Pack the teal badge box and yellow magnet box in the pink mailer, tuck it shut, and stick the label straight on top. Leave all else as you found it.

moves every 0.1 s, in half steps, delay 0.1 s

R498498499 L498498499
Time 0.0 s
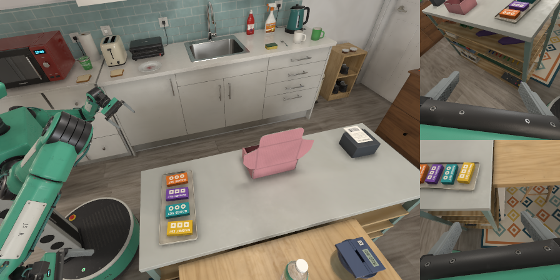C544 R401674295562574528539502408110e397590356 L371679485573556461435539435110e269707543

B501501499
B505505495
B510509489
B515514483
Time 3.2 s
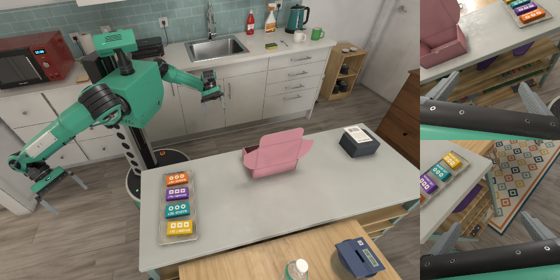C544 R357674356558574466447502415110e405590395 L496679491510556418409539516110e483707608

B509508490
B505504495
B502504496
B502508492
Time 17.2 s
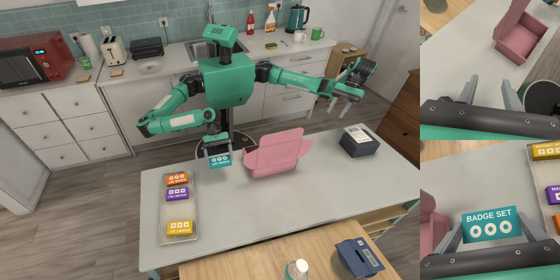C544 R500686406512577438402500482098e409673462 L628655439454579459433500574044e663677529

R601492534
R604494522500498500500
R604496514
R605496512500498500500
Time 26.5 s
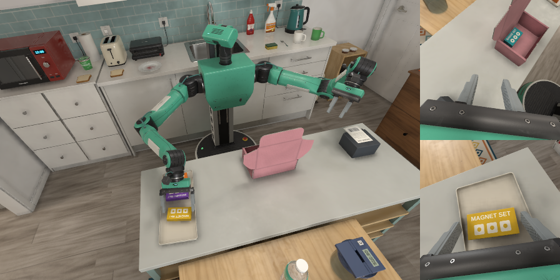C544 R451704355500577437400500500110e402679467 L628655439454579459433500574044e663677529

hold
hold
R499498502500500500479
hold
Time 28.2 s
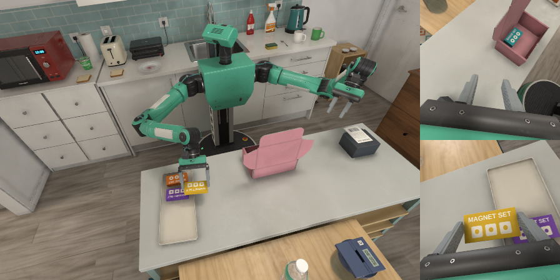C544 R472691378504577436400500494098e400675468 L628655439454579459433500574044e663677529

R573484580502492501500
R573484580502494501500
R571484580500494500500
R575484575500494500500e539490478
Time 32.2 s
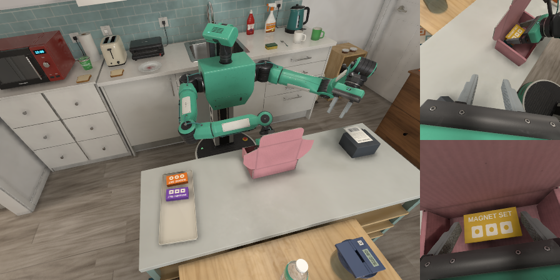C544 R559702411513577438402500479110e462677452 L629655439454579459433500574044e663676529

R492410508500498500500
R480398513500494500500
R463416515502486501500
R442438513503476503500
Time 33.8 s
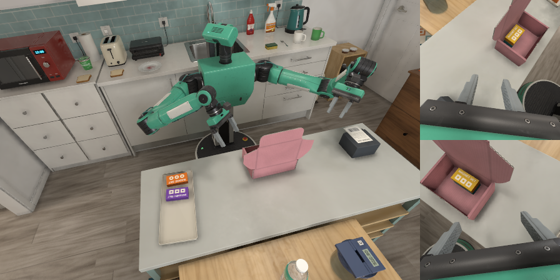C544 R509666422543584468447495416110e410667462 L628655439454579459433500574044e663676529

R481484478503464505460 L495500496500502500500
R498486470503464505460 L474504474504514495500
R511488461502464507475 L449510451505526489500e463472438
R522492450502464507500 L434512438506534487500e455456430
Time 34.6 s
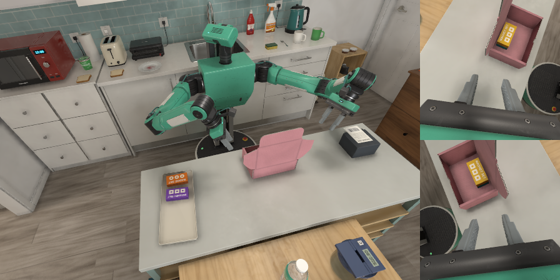C544 R511661406546589498499498400044e425662456 L613659424454586478458501591044e650666511

R543496443500468506500 L441510444506532487500e420440436
R526496468499480504500 L465504468502520492500
hold
hold
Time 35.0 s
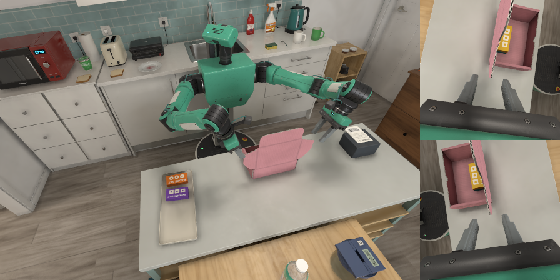C544 R519661394541590510522501402044e445655452 L602661412458591492479499598044e635656499

L499498504
R500500500
hold
hold
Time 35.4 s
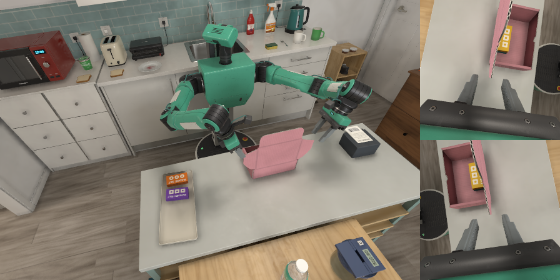C544 R519660394541591509522500402044e445655452 L602661412459591491479500598044e636656499

L498498501
hold
hold
L499498502
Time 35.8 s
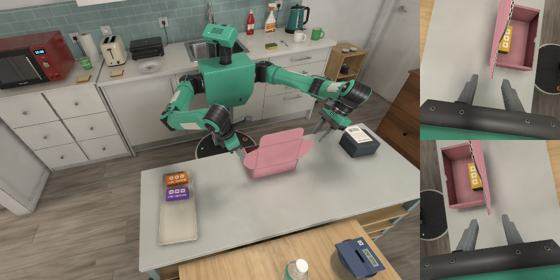C544 R519661394541591509522500402044e445655452 L601661412459591491479500598044e635656499

hold
R505510505500500500482 L495510503500500500482
R514532508 L489530503
R520550510 L484548504
R522556512 L484552504
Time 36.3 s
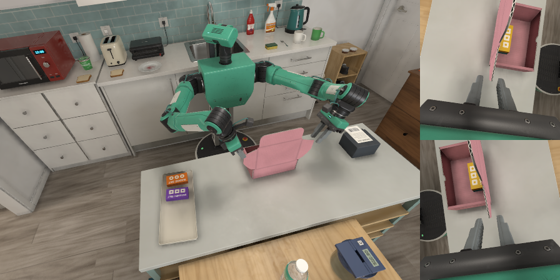C544 R521665395541591509522500402026e445657452 L600666412459591491479500598026e636658499

R520544512 L486542505
R512526508 L489526503
R507512506 L493510502
hold
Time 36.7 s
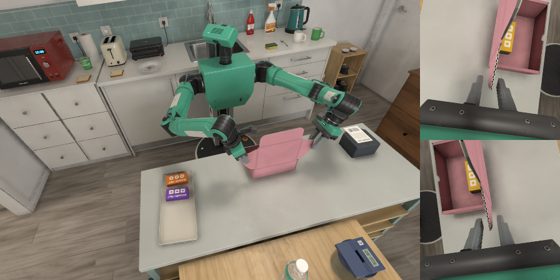C544 R525674396541591509522500402026e444663452 L598674412459591491479500598026e638664500

L498500501
R499496502500500500474 L498498501500500500474
hold
hold
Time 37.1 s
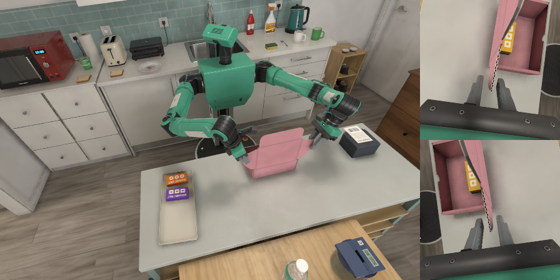C544 R525674396541591509522500402014e444663452 L597674412459591491479500598014e638665500

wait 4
L499498504
R499498504 L500496506
hold
R497498503
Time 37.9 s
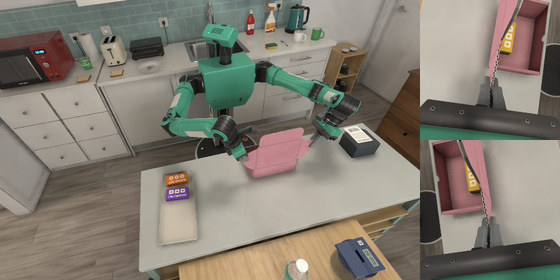C544 R525674396541591509522500402002e444663452 L597674412459591491479500598002e638665500

hold
hold
R497498510500516500500 L497496510500484500500
R496498515500532500500 L496496515500468500500
R497498520498538499500 L493496519500462500500
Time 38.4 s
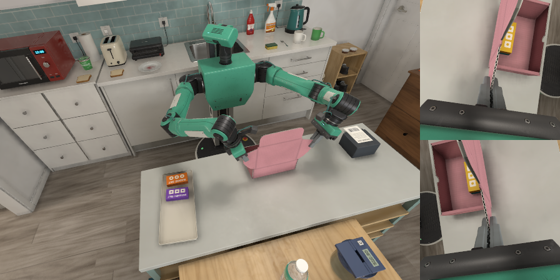C544 R525674397541591507517500401002e443664452 L597674413459591489474500597002e639665501

R497498520500538500500 L493496519500462500500
R499500518501538498500 L491498518500462500500
R501500519498538499500 L491498516500462500500
R501498519498538499500 L489498516498462501500
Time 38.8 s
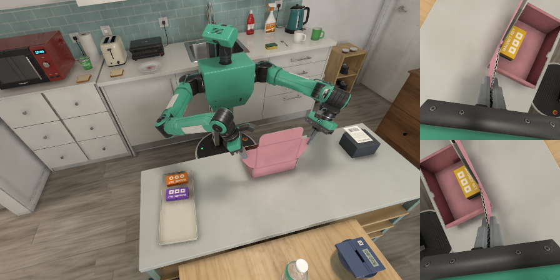C544 R525674401542591495489500401002e436666453 L596674416464591478449501586002e645667506

R503498519498538499500 L488498515498462501500
R503500518498538499500 L488498515500462500500
R505500518499536498500 L486498515500462500500
R507500519499536498500 L486498515498464501500
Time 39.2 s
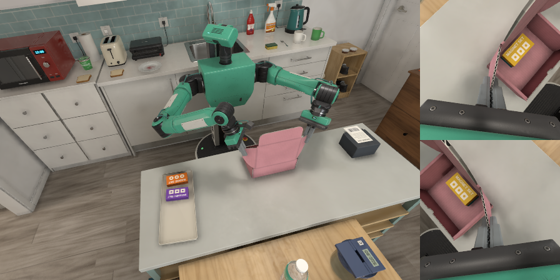C544 R526674404539590482461498408002e432666454 L594674419472590467426502568002e649668510

R507500519498538499500 L484500514498464501500
R509500519497538497500 L484500512498464501500
R509502519497536497500 L482498512498462501500
R510502517495536496500 L482500512498462501500
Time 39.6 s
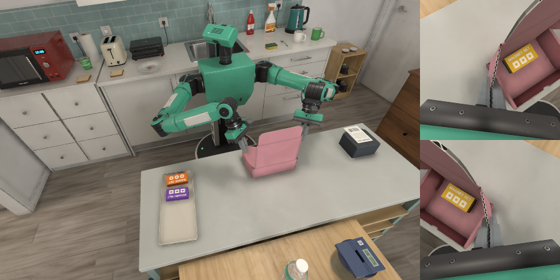C544 R527674408534589470437497422002e431665454 L591674422482589458411503545002e651668512

R510502517495536496500 L480502511495464503500
R512504518493536496500 L480504511493466502500
R512506518491534493500 L480504511491466502500
R512506518489534493500 L480504511491464504500
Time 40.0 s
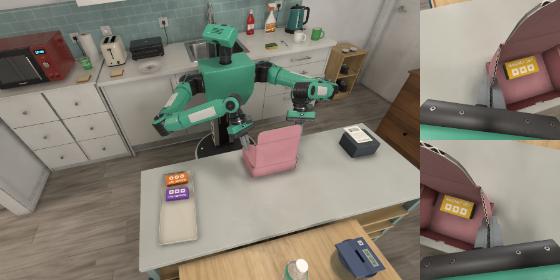C544 R529675411526587458418496443002e433664454 L588675424494586450402504518002e650667511

R512508518489534493500 L480506511489466503500
R512510518486532490500 L480508513486468505500
R511512520482530489500 L480510513482470503500
R509516521480526488500 L482512514479474502500
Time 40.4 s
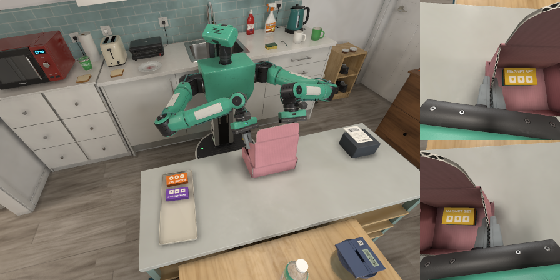C544 R532676414518581444406497466002e436664453 L584677426508581441400503491002e649668510

R507520521477522487500 L483516516475478501500
R504524522471514486500 L485520519471486500500
R502526521468508487500 L486522519468492497500
R500530521468504489500 L491526518466496495500
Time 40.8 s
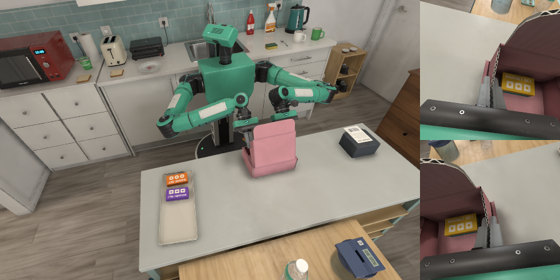C544 R533680418513567427401502483002e437667453 L581680429519567428403499474002e649672510

R499532518467500491500 L491528516466500495500
R498534516465498492500e484520504 L494530515465502492500
R496534513469498491500 L494528513469502493500
R498524508483498495500e491492502 L495518509481504495500
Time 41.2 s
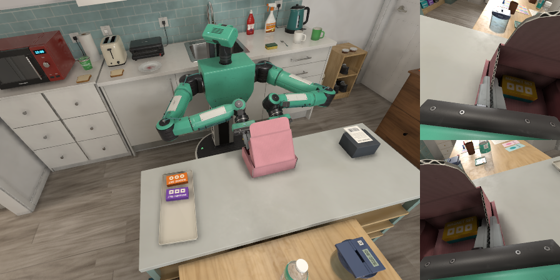C544 R533685421516544411401504485002e435672453 L580686432523544413404496472002e652680514

R499512504496498499532
hold
L496500501
hold
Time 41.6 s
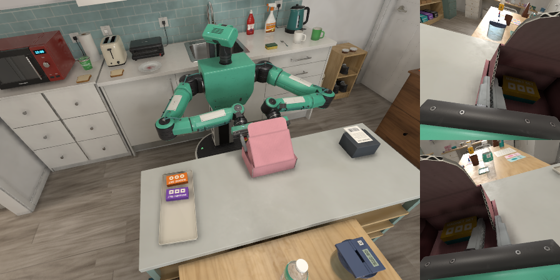C544 R533688422517536408401505484030e434671453 L580688433523535409404496474002e653684516

hold
hold
R490482543e502454499 Le498502499
R476466579e501414502
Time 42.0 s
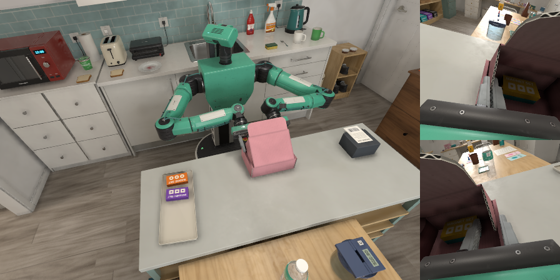C544 R533688423517537409401505484034e434671453 L580688433523535409404496474002e653684516

R449458563507498504500e463426513
R422462520516496509500e418458527
R409464485522494510500e387470539
R414462466526492511500
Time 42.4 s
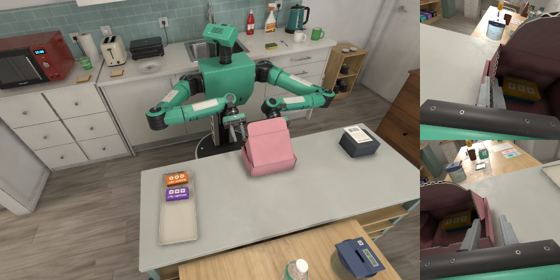C544 R521680433518543412402503481034e425657456 L580688433523535409404496474002e653683516

R440460454530496512500
R468462450534498512500
R495458445537500510500
R510458441535500508500
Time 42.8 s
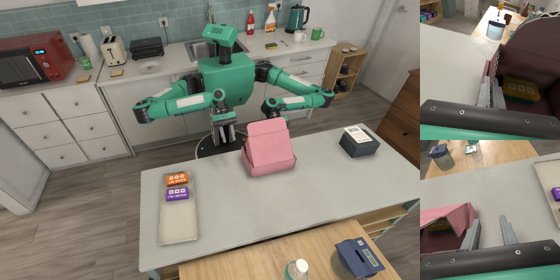C544 R510672423516564425402500478034e410651463 L579688433523536409404496474002e653683516

R521464446535500508500
R532472451535500508540
R552482456529500508540
R573496462523500506539
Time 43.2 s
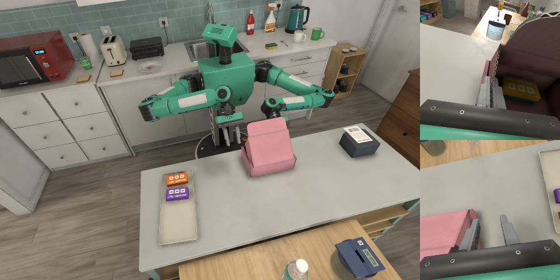C544 R515666411512583445402500478049e419646460 L579688433523536409404496474002e653683516

R590514475515502504500
R599528486512502503500e605498481
R602534493510500503500
R603536495510500503500
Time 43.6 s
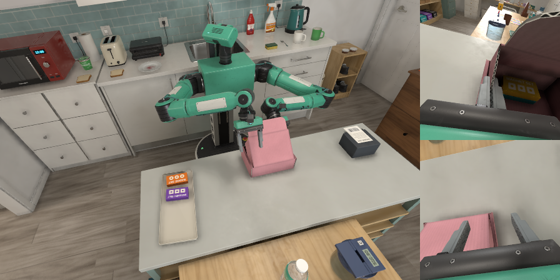C544 R534669405509589456402500479076e441644455 L579688433523535409404496474002e653683516

R601540497510500501500
R593548494508500500500
R568568486504500501500
R543586481
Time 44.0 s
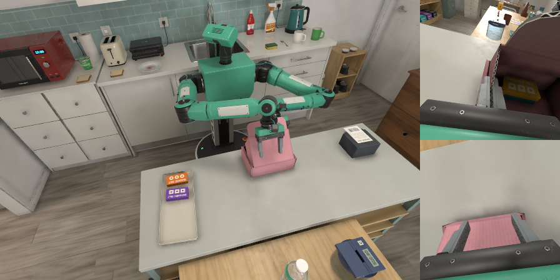C544 R555679403508593464402500479076e463646454 L579688433523535409403496474002e653683516

R519588483
R505578489
R499548496
R498518501 L499500502501498502532
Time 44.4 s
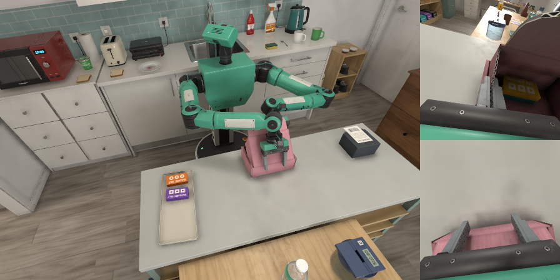C544 R559697400508593463402500479076e469655453 L579688433523535409403496474002e653683516

R499506504500500500500
hold
hold
R498500501 L496494507
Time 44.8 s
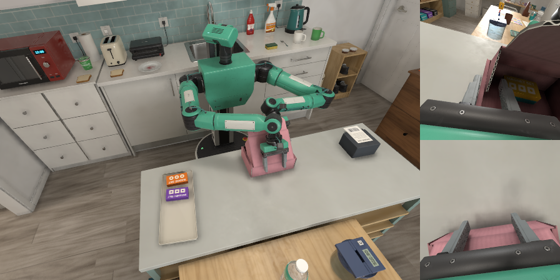C544 R559698400508593464402500479076e469657453 L580688433523536410404495473034e653684516

L489482540
L478466573501502498496
L466448578506502500500e494464484
L455434564515504500500e484416469
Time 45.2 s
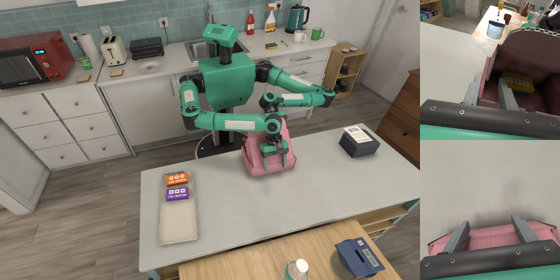C544 R559698400508593464402500479076e469657453 L577684443522537410403495474030e653683516

Re502500501 L447424548523506500500e475376464
L443420532527506499500e468366466
L443418509531506502500e457384469
L445418487532504505500e449396474
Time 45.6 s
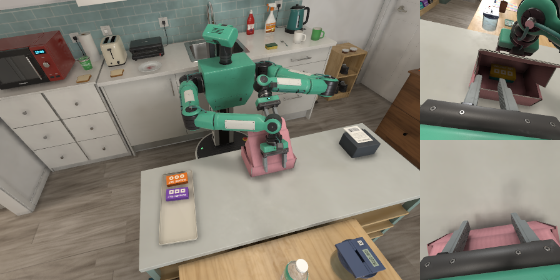C544 R559698400508593464402500479076e469656453 L566668452519551416403499478030e648660509

L448422471531502507500e446408477
L452430464528500506500e447414483
L469456477517500505500e467446493
L488482492e490480499
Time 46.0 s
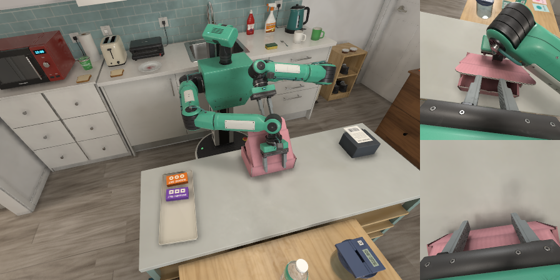C544 R559698400508593464402500479076e469656453 L556653445516569429402500478030e636639504

hold
hold
hold
hold
hold
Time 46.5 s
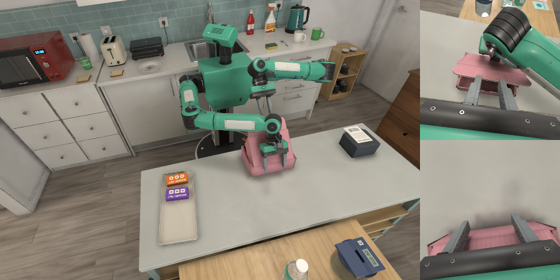C544 R559698400508593464402500479076e469656453 L555652445515570430402500478030e635636504

L500500500
hold
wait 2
L499512502
L500526500
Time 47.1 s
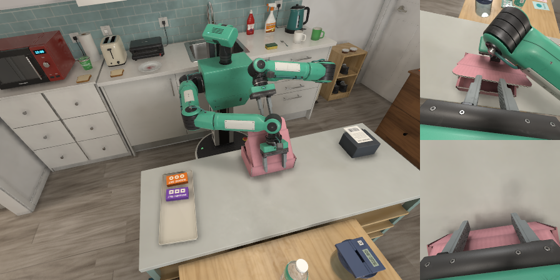C544 R559698400508593464402500479076e469656453 L556652445515569430402500478030e635636504

L502532494
L503530490
L501528496
L498530506
